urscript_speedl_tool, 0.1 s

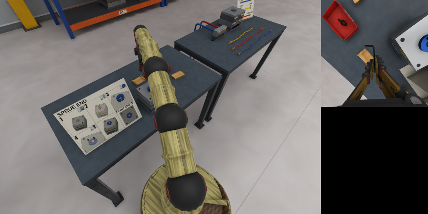R -130 730 929, -5 100 6, 11 6 -99, 4. Camera 909, 0 79 61, 100 0 0

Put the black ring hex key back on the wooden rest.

speedl(in_tool([-0.038, -0.045, 0.147, 0.51, -0.30, -0.88]), a=5)
rq_move(255)
